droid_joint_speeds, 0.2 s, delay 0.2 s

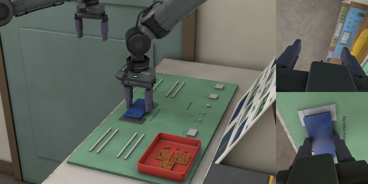R joints 21 68 -85 121 -38 -47 118, 159 -293 33, 0 0 -100, 0 -100 0, 52. L joints 14 -8 -27 85 -2 -101 30, 463 16 126, 0 0 -100, 0 -100 0, 94. Torso joints 622. Base. Camera -965 -754 661, 83 34 -43, 37 -93 -2

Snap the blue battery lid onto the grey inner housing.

[0.00, 0.00, 0.01, 0.01, -0.01, 0.00, 0.01, 0.55, 0.00, 0.00, 0.00, 0.00, 0.00, 0.00, 0.00, 0.00, -0.001, 0.000, 0.000, 0.00]
